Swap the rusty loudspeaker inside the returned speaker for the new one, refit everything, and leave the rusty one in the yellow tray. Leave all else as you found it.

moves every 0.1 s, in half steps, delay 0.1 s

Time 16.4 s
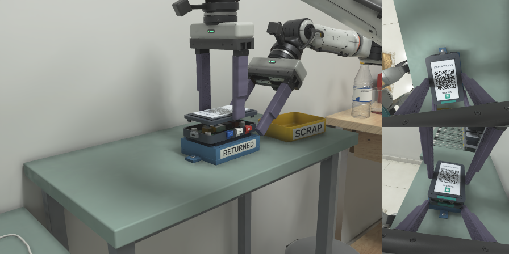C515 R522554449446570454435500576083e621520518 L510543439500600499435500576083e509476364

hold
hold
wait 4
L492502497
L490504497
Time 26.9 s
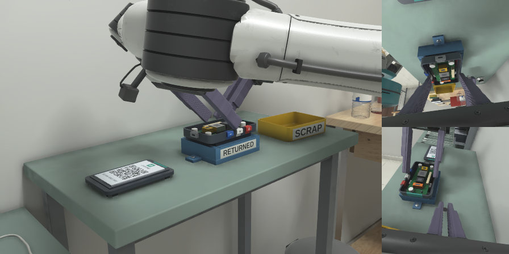C515 R512556468446571454435500576011e620523517 L511547440555569547436500576073e497503337

R498530501500500500511
R498516501
hold
hold
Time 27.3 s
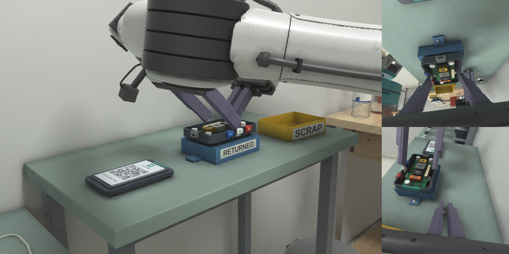C515 R511561468446571454435500576022e620524517 L511547440555569547436500576073e497502337

hold
hold
R498480501
R499456498
R502434493
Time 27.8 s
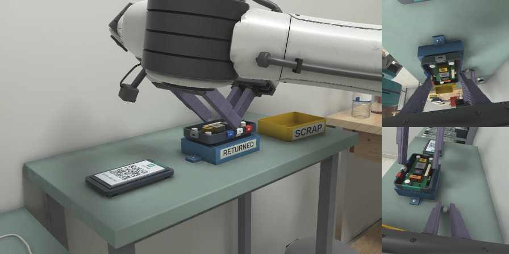C515 R511559468446571454435500576022e620523517 L511547440555569547436500576073e497502337

R504424483500500500496
R515444456
R525476426
R529494414
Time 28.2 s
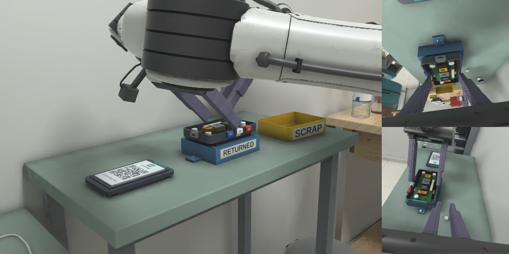C515 R513545463446571455435499576022e619517517 L511547440555569547436500576073e497502337

R528500417
R522502434
R513502456
R507500478
